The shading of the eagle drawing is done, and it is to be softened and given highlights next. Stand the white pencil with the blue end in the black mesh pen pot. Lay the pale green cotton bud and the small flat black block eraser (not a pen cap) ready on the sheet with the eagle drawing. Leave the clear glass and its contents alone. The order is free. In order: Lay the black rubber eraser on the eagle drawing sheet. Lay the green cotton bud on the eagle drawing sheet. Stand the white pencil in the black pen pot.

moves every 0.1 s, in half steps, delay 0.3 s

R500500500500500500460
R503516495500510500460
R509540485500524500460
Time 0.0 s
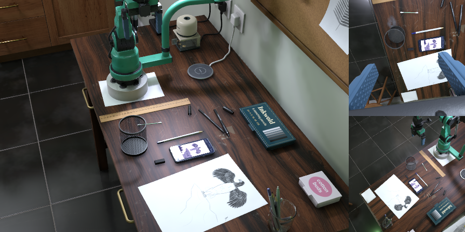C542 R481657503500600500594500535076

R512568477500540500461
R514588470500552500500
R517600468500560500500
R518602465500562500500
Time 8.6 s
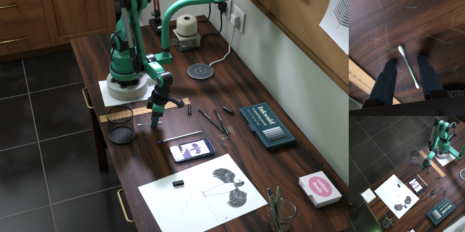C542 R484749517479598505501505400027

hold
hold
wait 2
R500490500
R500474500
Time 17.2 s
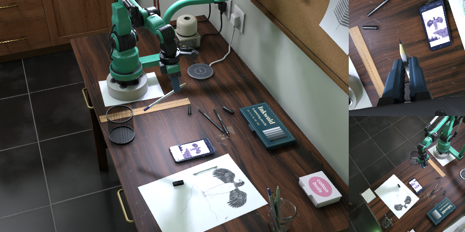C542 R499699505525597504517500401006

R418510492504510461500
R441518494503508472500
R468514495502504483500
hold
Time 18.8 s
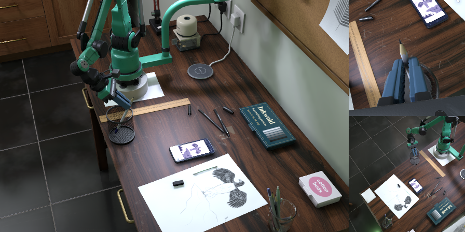C542 R467719502566575503504500400006

hold
hold
hold
hold
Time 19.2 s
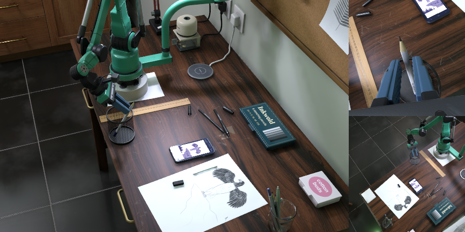C542 R467721502566575503504501400027

hold
R493484501
R484466500
R470440498
R460420499
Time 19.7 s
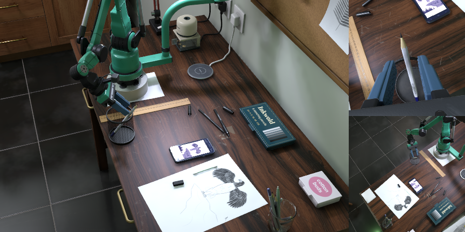C542 R466720502566575503504501400027

R460420499
R470436498
R482462500
R493486501
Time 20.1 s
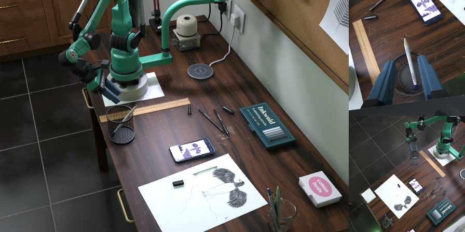C542 R459706502566575503504501400027

R500498500
hold
hold
hold
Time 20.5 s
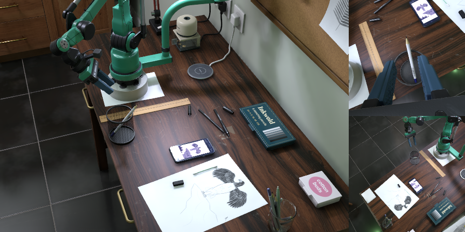C542 R457701502566575503504501400027

hold
hold
hold
hold
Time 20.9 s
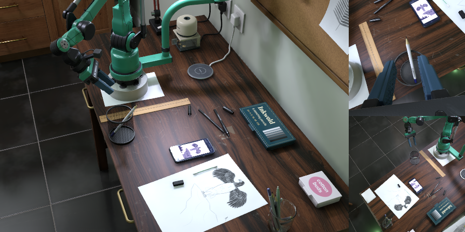C542 R457701502566575503504501400027

hold
hold
hold
hold
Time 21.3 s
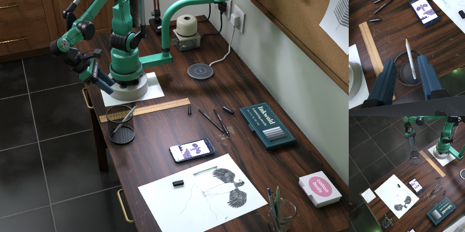C542 R457701502566575503504501400027

done
